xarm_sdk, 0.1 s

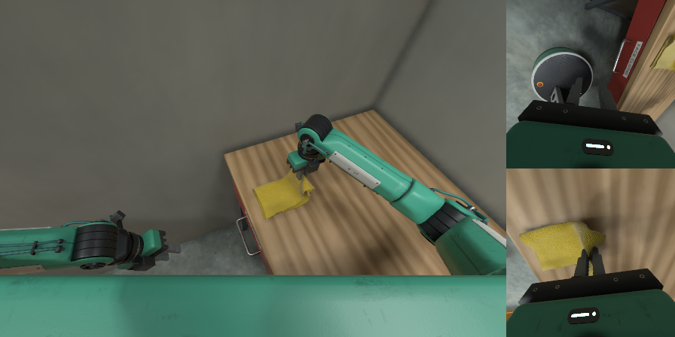R 546 -163 881, 0 -1 -100, 39 -92 1, 8. L 291 229 876, 16 -40 -90, 36 -83 43, 32. Base. Head 0 54. Camera 127 1 1511, 58 0 -82, 0 -100 0
right.set_servo_cartesian([546.5, -163.4, 880.7, 179.6, 0.3, 22.8])
right.set_gripper_position(62)
left.set_servo_cartesian([291.1, 228.8, 876.0, 154.7, 0.5, 22.9])
left.set_gripper_position(246)
base.move(0.0, 0.0, 0.0)
head.move(0.1, 54.5)

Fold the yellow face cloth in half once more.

right.set_servo_cartesian([543.1, -154.4, 884.9, 177.3, 0.2, 22.8])
right.set_gripper_position(33)
left.set_servo_cartesian([291.1, 228.7, 876.0, 154.7, 0.5, 22.9])
